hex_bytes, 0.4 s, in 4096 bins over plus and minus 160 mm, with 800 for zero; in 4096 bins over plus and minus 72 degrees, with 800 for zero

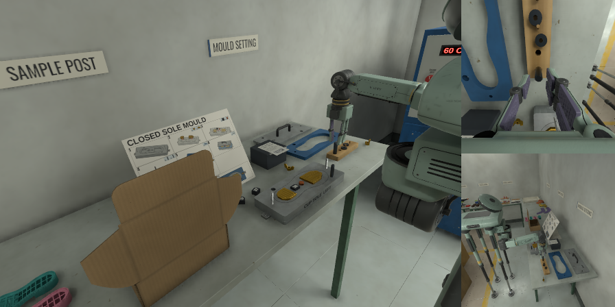R 417 438 956, 0 100 0, 63 0 -78, 30. Base. Camera 531, -4 44 90, 100 9 0

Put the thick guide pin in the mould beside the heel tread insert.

7FC80093A800800800BF9800800800
